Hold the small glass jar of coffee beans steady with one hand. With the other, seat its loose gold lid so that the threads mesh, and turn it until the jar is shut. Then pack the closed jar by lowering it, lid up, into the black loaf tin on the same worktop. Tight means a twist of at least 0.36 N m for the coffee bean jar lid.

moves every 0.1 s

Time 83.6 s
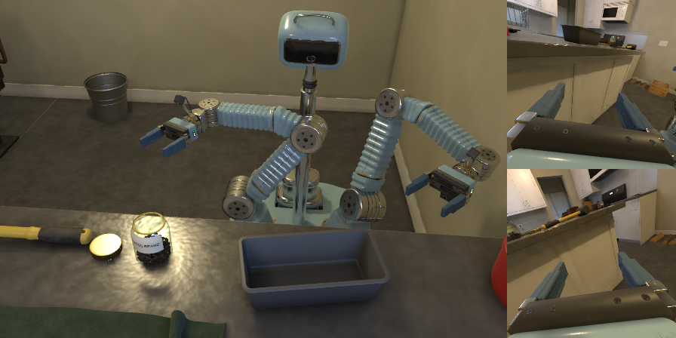C536 R427682525435507424425510566094e540681544 L604683467419507442442503582094e609670569

R499499500 L499499500
R499497501 L499496500
R499492501e500492500 L499491500e500492500
R500483501e500484500 L500482501e500483500
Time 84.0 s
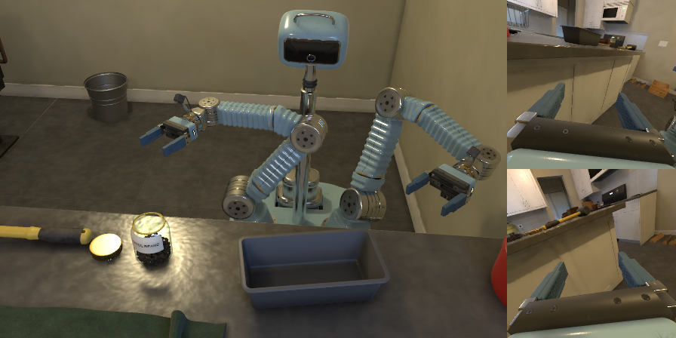C536 R427681526435507424425510566094e540681544 L603681467419507442442503582094e609670569

R500475500e500476500 L499475501e500476500
R499470500e500475500 L499470501e500475501
R499470500e500475500 L499469500e500475501
R499472501e500476500 L500471500e500476500
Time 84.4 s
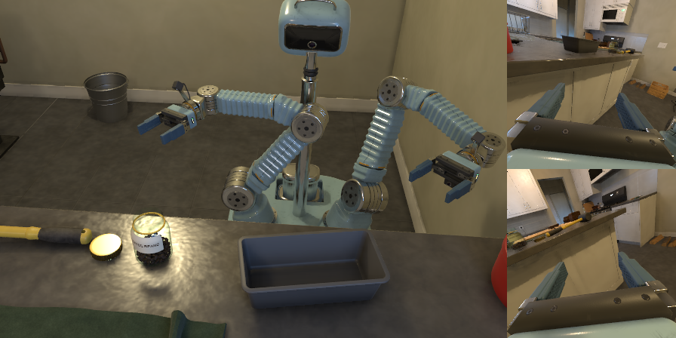C536 R427670525435507425425510566094e540672544 L603670467419507442442503581094e609660569

R500475501e500476500 L500474500e500476500
R499475501e500476500 L499475501e500476500
R499476500e500476500 L499475501e500476500
R499476500e500476500 L499475501e500476500
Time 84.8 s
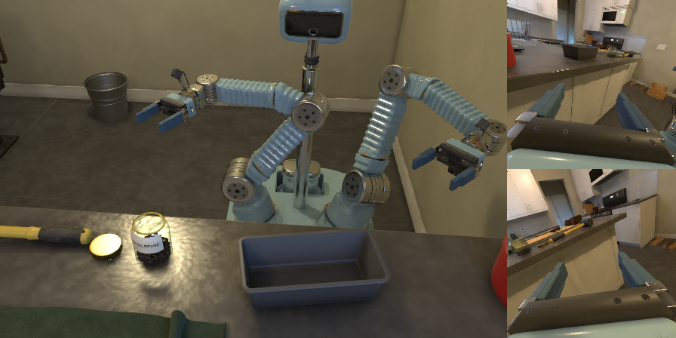C536 R427661526435507424425510566094e540662544 L604661467419507442442503582094e609651569

R500477500e500476500 L499476500e500476500
R499481501e501476500 L499480500e500475499
R499488501e500483500 L499488500e500483499
hold
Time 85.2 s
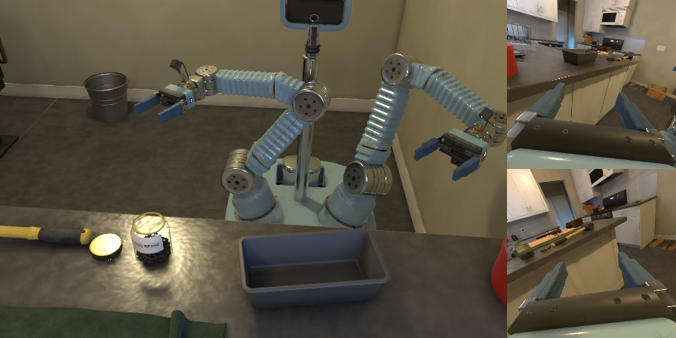C536 R427655526435507425425510566094e540654544 L603655467419507442442503582094e609643569

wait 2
R499499500
hold
R498499499501500501500 L498498500500500499500
R495498496505498504500 L494499499502500497500
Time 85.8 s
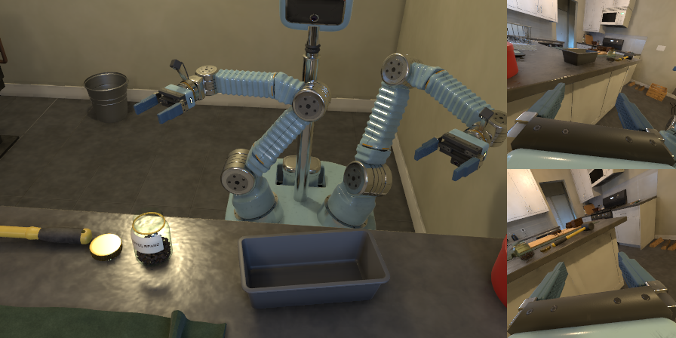C536 R427655525435507425425510566094e540654544 L603655467419507442442503582094e609642569

R490497492510497509500 L487499498504500495500
R484496486516494515500 L479500496506499493500
R479495482521493520500 L473501495508499490500
R475494478526490525500e472482509 L465501493510499487500
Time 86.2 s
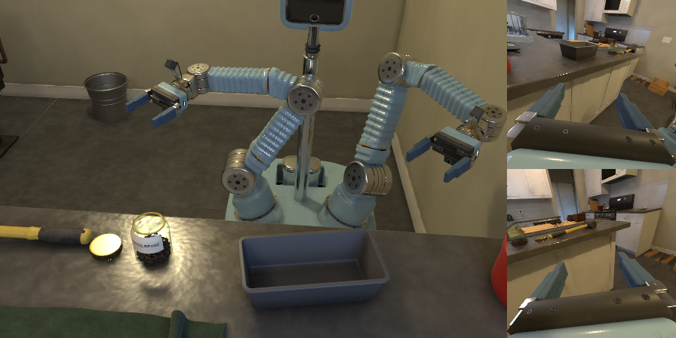C536 R422654521438511422421485560094e535650547 L597656466420518442442503581094e606642570

R473493476530489529500e469482507 L460501491512499485500
R473494475531487531500e467482506 L454500490512498484500
R473494475532486533500e467484506 L451501489513498483500
R475495476531485533500e467486505 L448500488513498484500
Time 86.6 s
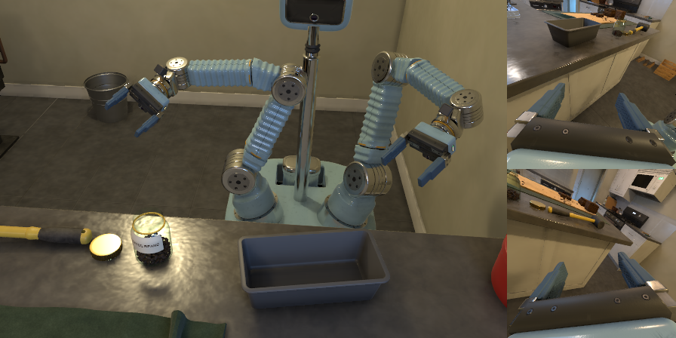C536 R411652511445521419430436531094e523643549 L580657462427543446441502581094e601641570

R476495477531485532500 L447500487512498485500
R477495478531484532500 L445498486511498486500
R477495478530483533500 L444497486509498488500
R478495479529482532500e469492501 L444496486507498490500
